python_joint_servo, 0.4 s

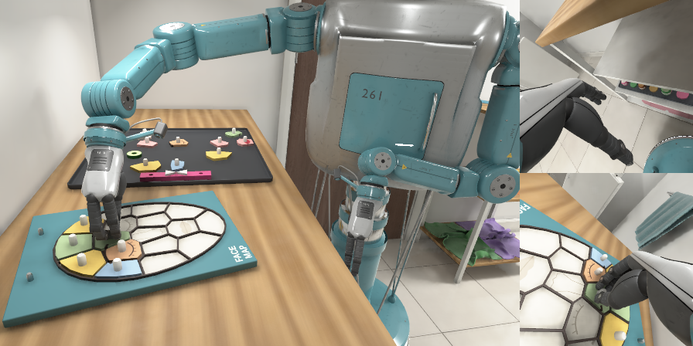R joints 78 64 -83 76 94 -39 -16, 586 -423 840, 0 -1 -100, 93 38 0, 5, tips 15 37 125, 25 55 126, 6 58 126. L joints 13 9 -72 109 -22 -92 70, 269 -21 681, -13 0 -99, -99 0 13, 96, tips 15 12 123, 21 -106 124, 4 -106 125. Torso joints 263. Base. Camera 975 -53 1181, -87 -26 -42, -31 95 6
right.servo_j([1.362, 1.124, -1.455, 1.318, 1.639, -0.685, -0.286])
right.gripper.move(0.005)
right.move_thumb(0.015, 0.037, 0.125)
right.move_index(0.025, 0.055, 0.126)
right.move_middle(0.006, 0.058, 0.126)
left.servo_j([0.228, 0.154, -1.253, 1.901, -0.382, -1.606, 1.219])
left.gripper.move(0.096)
left.move_thumb(0.015, 0.012, 0.123)
left.move_index(0.021, -0.106, 0.124)
left.move_middle(0.004, -0.106, 0.125)
torso.move(0.263)
base.move(0.000, 0.000, 0.000)

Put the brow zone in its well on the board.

right.servo_j([1.383, 1.137, -1.447, 1.339, 1.629, -0.711, -0.269])
right.gripper.move(0.017)
right.move_thumb(0.015, 0.030, 0.124)
right.move_index(0.024, 0.065, 0.125)
right.move_middle(0.006, 0.066, 0.124)
